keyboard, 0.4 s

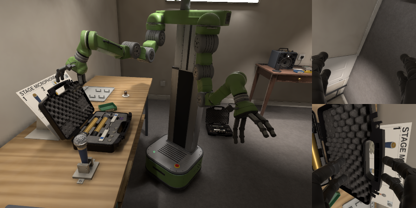R -431 303 832, -55 83 3, -83 -55 9, 67, tips 18 -41 147, 18 41 147, -18 41 147, -18 -41 146. L 397 417 571, 13 70 -71, -30 71 64, 126, tips 18 74 147, 18 -74 147, -18 -74 147, -18 74 147. Base. Camera 590, 1 44 90, 100 -3 0

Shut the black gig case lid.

R> a13 r8 w6 i1 e1 j1
